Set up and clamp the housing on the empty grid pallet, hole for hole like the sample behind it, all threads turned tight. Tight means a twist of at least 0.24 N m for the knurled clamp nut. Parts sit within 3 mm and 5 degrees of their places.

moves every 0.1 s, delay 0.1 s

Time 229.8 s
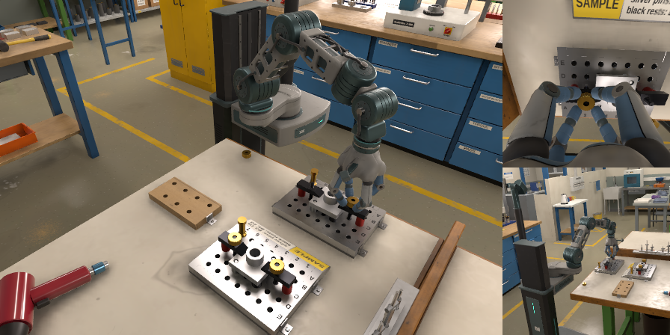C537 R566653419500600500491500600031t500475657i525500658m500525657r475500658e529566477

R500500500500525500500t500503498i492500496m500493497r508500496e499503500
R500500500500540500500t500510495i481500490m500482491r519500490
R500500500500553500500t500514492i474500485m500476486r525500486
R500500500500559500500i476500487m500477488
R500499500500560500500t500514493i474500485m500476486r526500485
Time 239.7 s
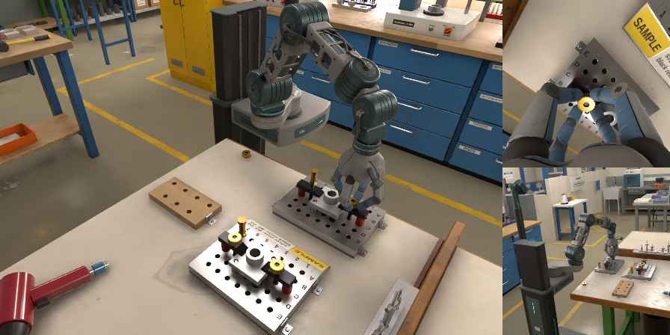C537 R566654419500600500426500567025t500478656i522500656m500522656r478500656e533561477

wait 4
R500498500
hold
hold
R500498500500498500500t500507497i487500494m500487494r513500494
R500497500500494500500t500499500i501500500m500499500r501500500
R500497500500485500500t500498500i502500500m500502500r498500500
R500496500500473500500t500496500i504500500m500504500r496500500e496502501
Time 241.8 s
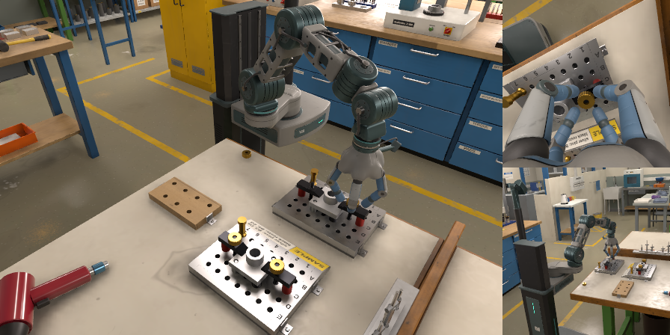C537 R566652419500600500488500401041t500470657i530500657m500530657r470500657e530563477

R500500500500439501500
R501500500500440500500e498504500
R501500500500440500500
R499500500500439500500
R500500500500439500500
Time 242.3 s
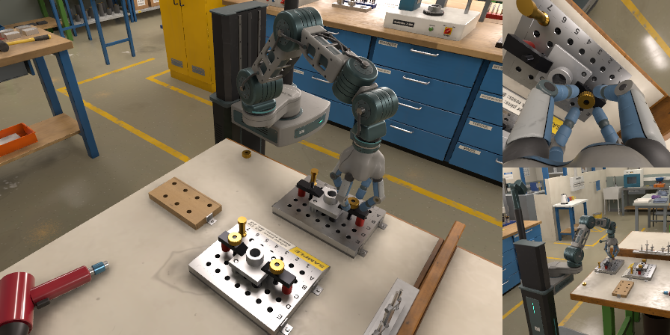C537 R566652419500600500584500446042t500470657i530500657m500530657r470500657e530564477

R500500500500439501500
R500500500500439501500e499505500
R500500500500439500500
R500500500500439500500
R500501500500439500500
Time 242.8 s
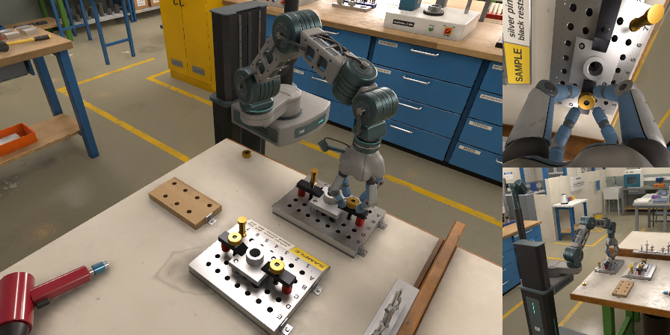C537 R566653419500600500585500552042t500470657i530500657m500530657r470500657e529566477

R501501500500439500500
R500501500500440500500
R500501500500440500500e498504501
R500501500500443500500
R500500501500464500500
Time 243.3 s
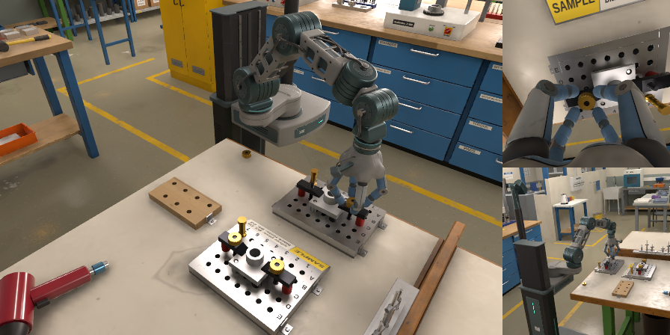C537 R566653419500600500493500600042t500470657i530500657m500530657r470500657e529567477

R500500500499486500500
hold
hold
hold
hold
hold
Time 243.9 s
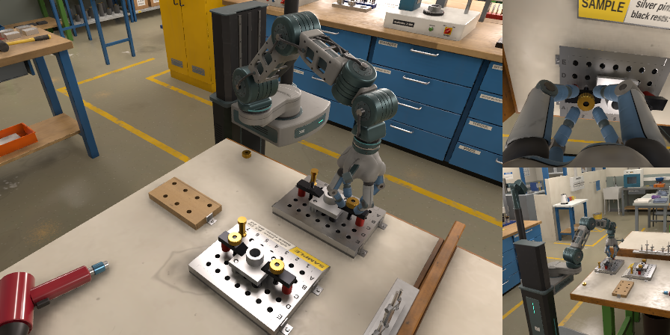C537 R566653419500600499481501598042t500470657i530500657m500530657r470500657e529567478

R501501501
hold
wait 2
R500500499501502500500t500504500i496500500m500496500r504500500
R500500499501504500500
R499500500500507500500t500504500m500496500r504500500
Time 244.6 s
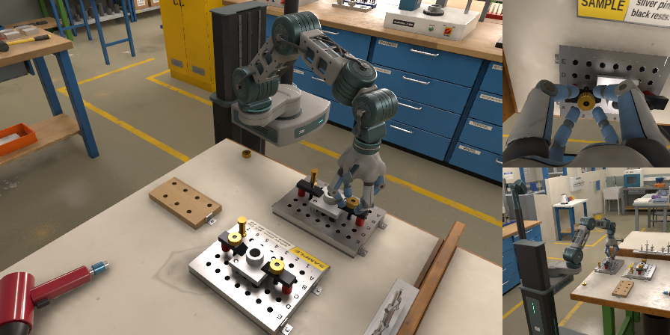C537 R567653419500600500482500598041t500470657i529500657m500530657r471500657e529567477

R499499500500511500500t500505500i496500500m500496500r504500500
R499499500500517500500m500496500r504500500
R500500500500525500500t500504500i496500500m500496500
R500501500500540500500t500507497i490500496m500488495r511500495
R500500500500552500500t500514493i479500489m500478488r522500488e500502499
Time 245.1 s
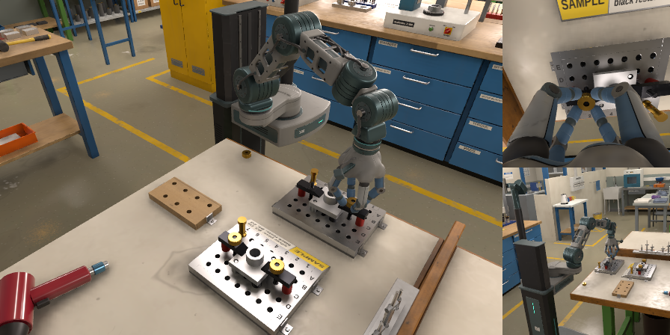C537 R566653419500600500516500599029t500477658i524500657m500524658r476500658e529566477

R500500500500558500500t500515491i477500487m500476486r524500486
R500500500500559500500t500512493i481500490m500480489r520500489
R500499500500560500500t500511494r519500490
R500499499500560500500t500513494i479500489m500478488r522500489
R500499499500559500500t500515492i476500486m500475486r525500486
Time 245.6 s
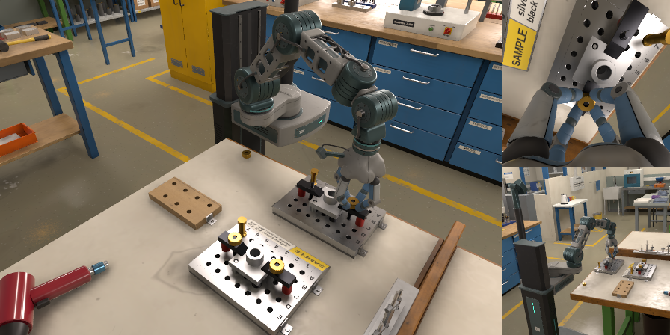C537 R566654419500600500594500534025t500478656i522500656m500522656r478500656e529566477

R500499499500559500500t500516492m500475485
R500499499500559500500e500500500
R500499499500560500500
R500499499500560500500
R500499499500559500500
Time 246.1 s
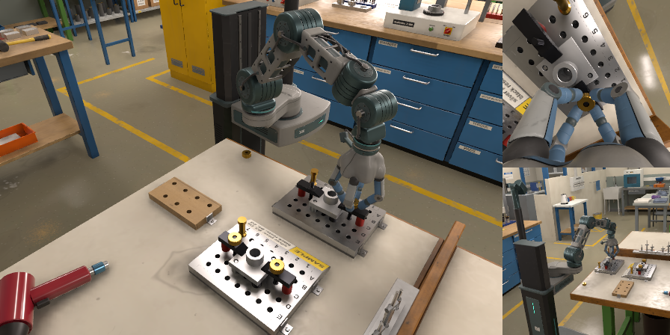C537 R566654419500600500574500432025t500478656i522500656m500522656r478500656e530564477

R500499500500559500500
R500499500500560500500e500500500
R500499499501560500500
R499499500500559500500i475500486m500474485r526500485
R500499500500559500500
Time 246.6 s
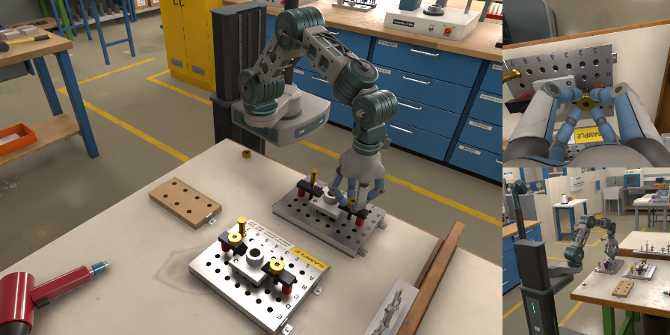C537 R566654419500600501474501403025t500478656i522500656m500522656r478500656e531563477

R500499500500558500500
R500499500500549500500
R500499500500537500500
R500499500500521500500
hold
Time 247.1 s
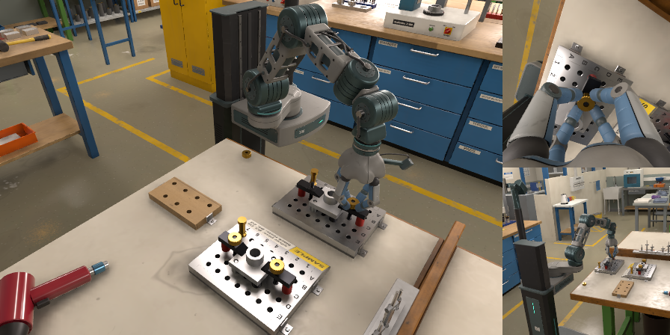C537 R566654419500600500410500457025t500478656i522500656m500522656r478500656e532562477

hold
R500499500500500500500
R500499500500502500500
R500499500500511500500e498502500
R500499500500522500500
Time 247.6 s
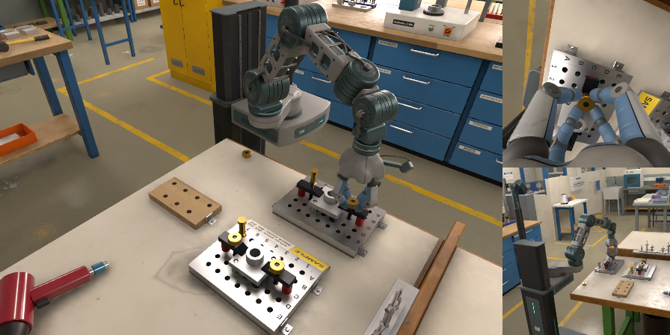C537 R566654419500600500407500462025t500478656i522500656m500522656r478500656e532562477

R500499500500527500500
R500499500500528500500
R500499500500528500500
R500499500500526500500
R500499500500517500500
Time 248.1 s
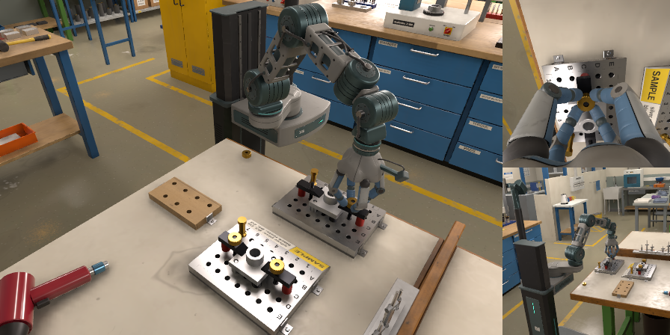C537 R566654419500600501401500510025t500478656i522500656m500522656r478500656e533562477

hold
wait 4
R499498500
hold
hold
R500498500500511500500
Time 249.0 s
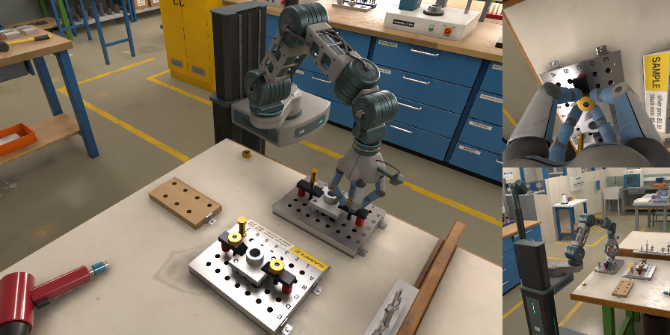C537 R566654419500600501402500519025t500478656i522500656m500522656r478500656e533562477

R500498500500521500500
R500498500500525500500
R500498500500524500500t500515492i475499485r526499485e498501500
R500498500500515500500
hold
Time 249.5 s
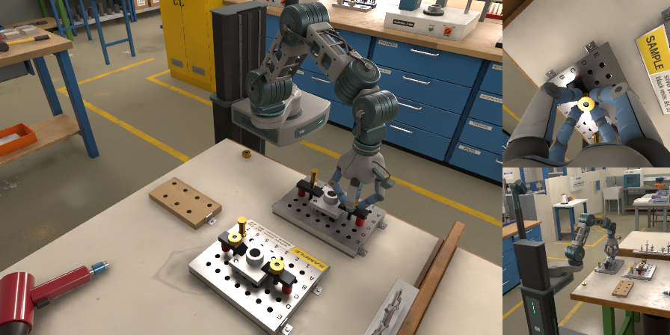C537 R566654419500600501414499551025t500478656i522500656m500522656r478500656e533562477

R500498500500502500500i475499485r526499485
Ri475499485r527499485
Ri474499484r527499484
Rt500516492i474499484m499473484r527499484
Ri474499484r527499484
R499497500i474499484r527499484
Ri474499484r527499484
Ri475499485m499474484r527499484
Ri475499485m499474484r527499484
Ri475498485m499474484r527498484
Ri475498485r527498485
Rt500515493i475498485r527498485
Ri475498484m499474484r527498484e506493502
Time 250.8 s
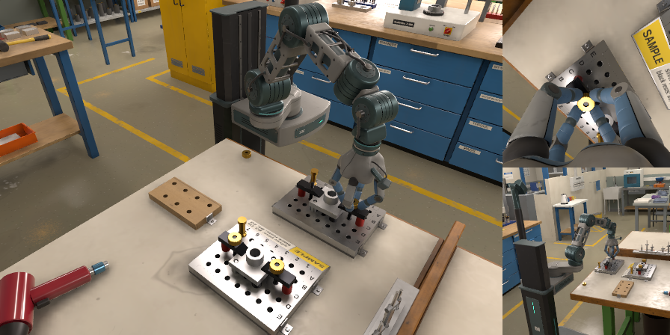C537 R566654419500600501415499553025t500478656i521500656m500522656r478500656e533562477

Ri475498485m499474485r527498484e511490503
R500497500i475498485m499474485r527498484e512491504
Ri475498486m499474485r527498485e512493504
Ri475498486m499474485r527498485e513493504
Ri476498486m499474485r527498485e514494505
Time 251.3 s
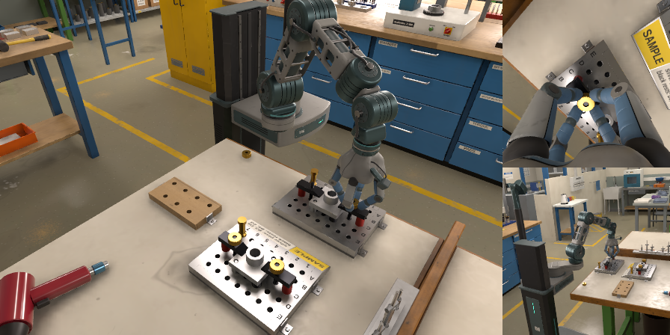C537 R566654419500600501415500553025t500478656i521500656m500522656r478500656e539558478

Ri476498485m499475485r527498484e514495505
Ri476498486m499475486r526498485e515496505
Rt500515493i476498486m499475486r526498485e515497506
Ri476498486m499475485r526498485e515498506
Ri476498486m499475485r526498485e516499506
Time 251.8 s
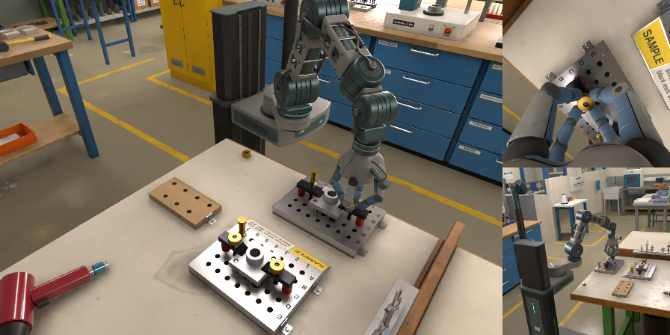C537 R566654419500600501415500553025t500478656i521500656m500522656r478500656e546556480

Ri476498486m499475485r526498485e516499506
Ri476498486m499475485r526498485e516500506
Ri476498486m499475485r526498485e515501505
Ri476498486m499475486r526498485e515502505
Rt500514493i476498486m499475486r526498485e515503505
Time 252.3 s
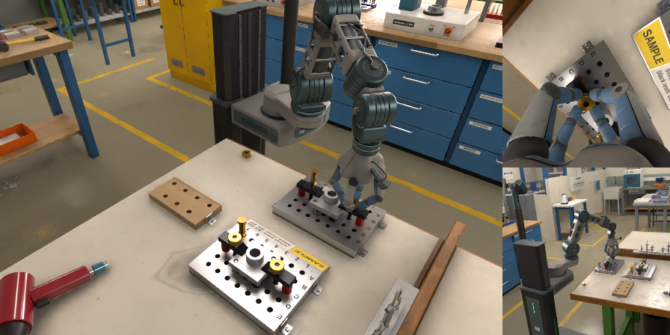C537 R566654419500600501415500553025t500478656i521500656m500522656r478500656e555557482

Ri476498486m499475485r526498485e514503506
Ri476498486m499475485r526498485e514504505
Ri476498486m499475485r526498485e513505505
Ri476498486m499475485r526498484e512506506
Ri476498486m499475485r526498484e511507506
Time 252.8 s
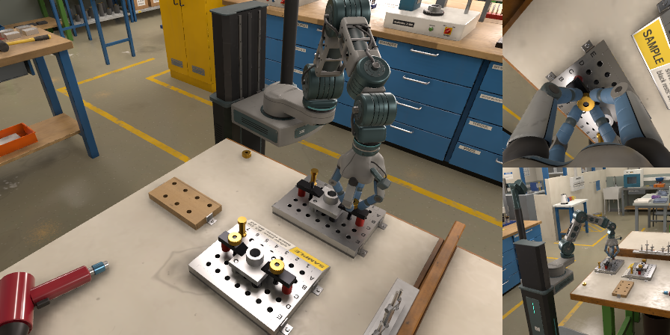C537 R566654419500600501415500553025t500478656i521500656m500522656r478500656e561559485

Ri476498486m499475485r526498484e510508506
Rt500510496i484498492m499483491r518498491e508508505
R500496500t500502499i496500498m500496498r504500498
Rt500498500i502500500m500502500r498500500
R499495500t500496500i503500500m500503500r496500500
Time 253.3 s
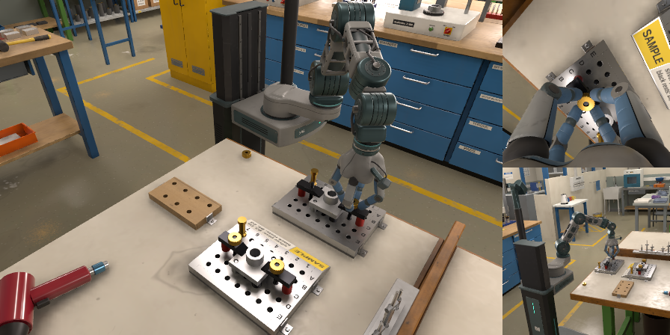C537 R566654419500600501415500553028t500477656i523500656m500523657r476500657e565562486

Ri503500500m500503500
R500498500
R500496500t500498500i502500500m500503500r498500500
R500487501t500498501i503500501m500503501r498500501
R497479504500498500500t500497501i503500501m500503501r497500501
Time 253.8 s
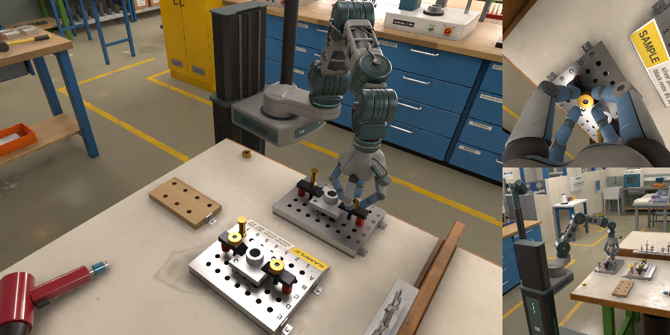C537 R566650419500600501416500554036t500473656i526500656m500527657r473500657e564561487

R488475514500492500500i503500501
R478477526500486500500
R469483538500478500500m500501500
R464490545500471500500i501500500m500501500
R461495547501466500500
